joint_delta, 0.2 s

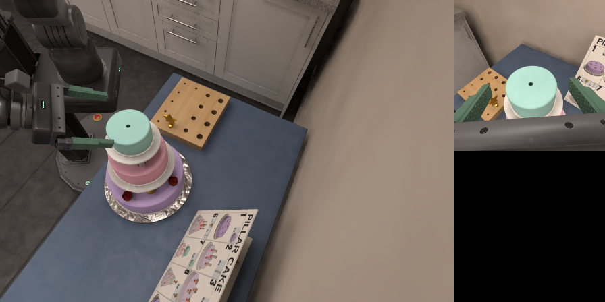R joints 86 24 82 61 89 -108, 254 -411 376, 87 18 -47, 20 -98 -1, 110. Torso joints 432. Base. Camera 427 -753 869, 14 46 -88, 99 -9 11

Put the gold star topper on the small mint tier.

R447424523438443623473 B500500500
